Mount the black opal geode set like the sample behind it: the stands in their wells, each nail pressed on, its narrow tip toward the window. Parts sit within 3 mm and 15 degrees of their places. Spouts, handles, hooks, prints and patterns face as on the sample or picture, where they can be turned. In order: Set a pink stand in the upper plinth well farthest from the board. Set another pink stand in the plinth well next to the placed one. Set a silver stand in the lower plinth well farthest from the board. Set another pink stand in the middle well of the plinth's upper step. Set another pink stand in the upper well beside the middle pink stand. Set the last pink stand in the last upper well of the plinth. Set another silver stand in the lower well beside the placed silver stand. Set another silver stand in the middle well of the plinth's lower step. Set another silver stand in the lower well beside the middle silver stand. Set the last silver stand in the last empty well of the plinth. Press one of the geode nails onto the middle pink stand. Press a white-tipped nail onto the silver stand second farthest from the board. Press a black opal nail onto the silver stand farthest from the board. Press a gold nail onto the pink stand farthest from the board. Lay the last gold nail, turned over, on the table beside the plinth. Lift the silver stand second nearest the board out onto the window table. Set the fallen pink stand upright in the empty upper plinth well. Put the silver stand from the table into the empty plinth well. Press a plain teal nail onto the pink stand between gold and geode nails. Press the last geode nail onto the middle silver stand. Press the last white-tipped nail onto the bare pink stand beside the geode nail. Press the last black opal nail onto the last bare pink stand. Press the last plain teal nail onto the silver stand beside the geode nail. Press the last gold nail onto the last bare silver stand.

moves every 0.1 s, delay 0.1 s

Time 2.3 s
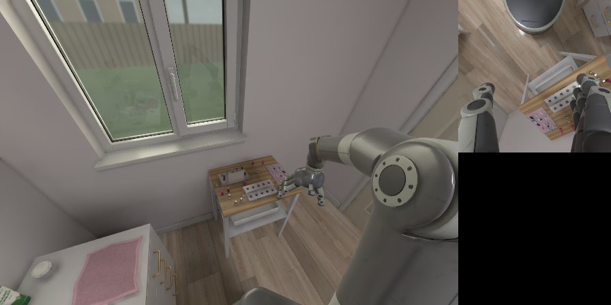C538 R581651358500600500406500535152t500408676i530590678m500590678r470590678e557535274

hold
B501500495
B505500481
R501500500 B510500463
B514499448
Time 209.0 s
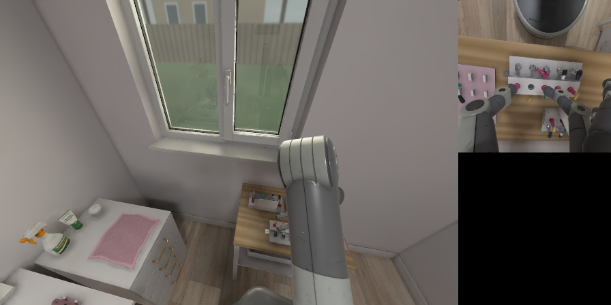C538 R592696341494600500401494509049t500455676i530624657m500527678r470625657e541553306

R500501496500488500500t500512500e517492491
R500500495500488501500t500513500e516492491
R499500495500489501500t500502499m500498499e516492491
R500500495500489500500t500502499i500497503m500495499r500496504e515493492
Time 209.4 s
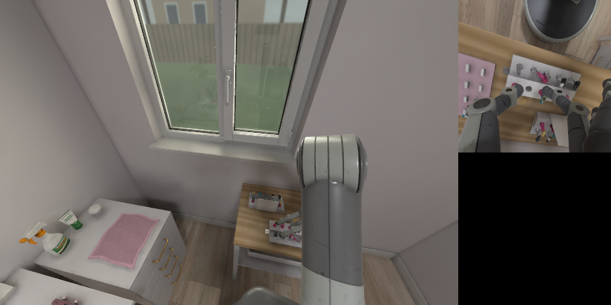C538 R592696339494600499401494488033t500467676i530624657m500524678r470625657e548549302

R500500495500490500500t500505500i500501500m500500499r500501500e514494492
R500501496500490500500t500504499i500499501m500498499r500499501e514495492
R500501497500491500500t500504499i500495504m500498499r500498502e513496493
R500500497500491500500t500502499i500493506r500496504
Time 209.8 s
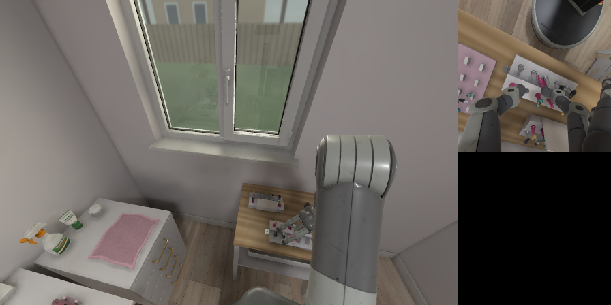C538 R592696338494600499403494475028t500471675i530622659m500522677r470622659e554547299

R500500496500492500500i500492506r500496503e508497495
R500500497500493500500t500501500i500493505r500496503e509497495
R500500497500494500500i500494505r500497503
R500500498500495500500i500496503r500495504e506499496
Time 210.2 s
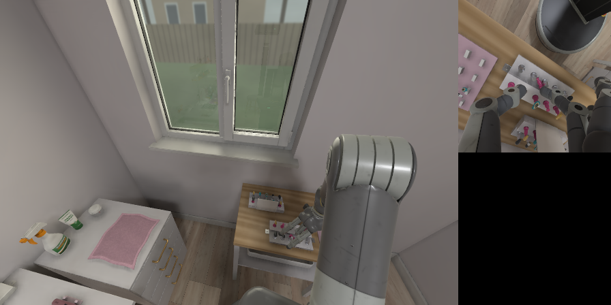C538 R592696336495600498407494464025t500472675i530614665m500520677r470618663e557546297

R499500498500496500500t500499501i500510492m500502501r500507494e507499496
Rt500501500i500507494m500499500r500505495e506499497
R500501499500499500500i500503498m500499500r500505496
R500502500t500502500i500506495m500503501r500505496e506501499
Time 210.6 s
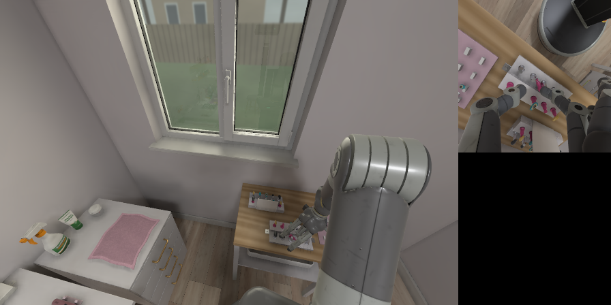C538 R592697336495600498408494461025t500472675i530619661m500520677r470618663e559546296

R500503500i500505496m500504501e507501499
R501504500e507502501
R500506500r500504496e507503502
R500508500e508504503
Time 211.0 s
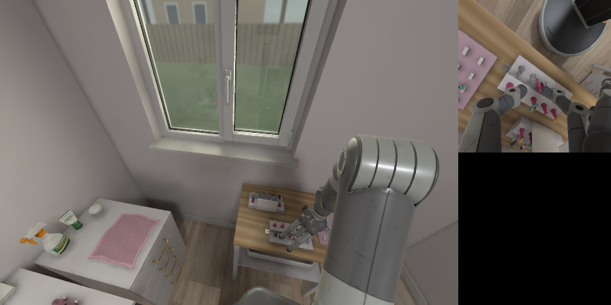C538 R592699336495600498408494461027t500473675i530624657m500524678r470622660e562546296

R500509500r500504497e508505504
R500508500r500503497e508504503
R500507500r500504496e507504502
R500505500r500502498e507503501
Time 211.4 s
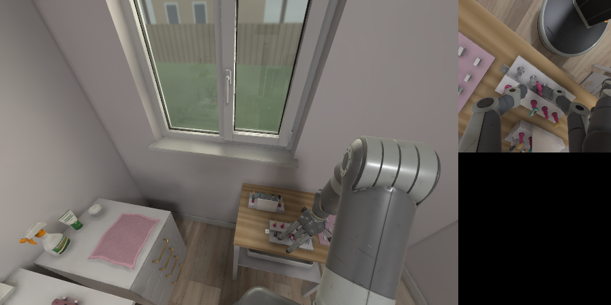C538 R592702336495600498408494461027t500473675i530624657m500524678r470624658e566548297

R500503499r500501499e506502500
hold
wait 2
R500500500
hold
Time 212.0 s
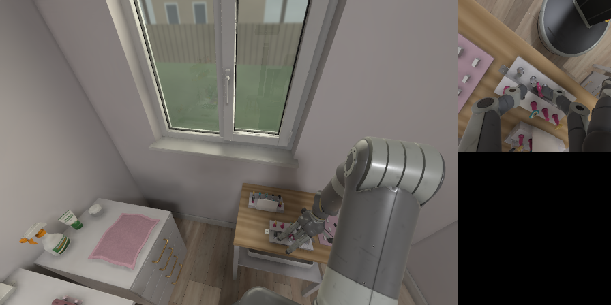C538 R592703336495600498408494461027t500473675i530624657m500524678r470625657e567548297

hold
R500505500t500504500m500496500
R500511500
R500517501m500495500e514510507
R500520500t500504500m500495500e518512507
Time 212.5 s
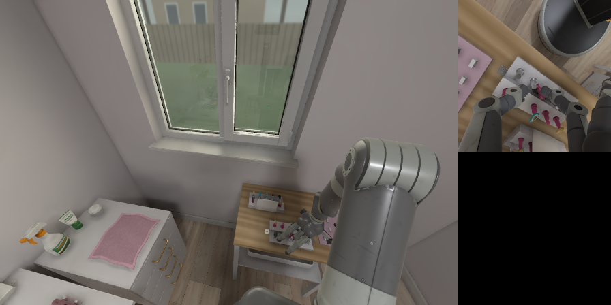C538 R592707336495600498408494461021t500477675i530624657m500521678r470625657e570551299

R500515500m500495500e514509506
R499508500t500504500m500495500e509505503
R500503500t500504501m500495500
Rm500495500
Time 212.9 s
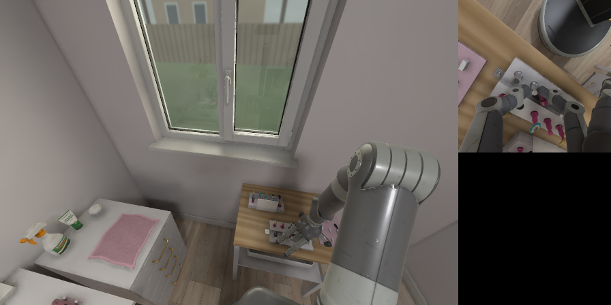C538 R592712336495600498408494461010t500481676i530624657m500514678r470625657e574554301

Rt500504500m500495500
Rt500501500m500499500
Rt500504498i500499501m500494497r500498502
Rt500507497i500495504m500488495r500493506
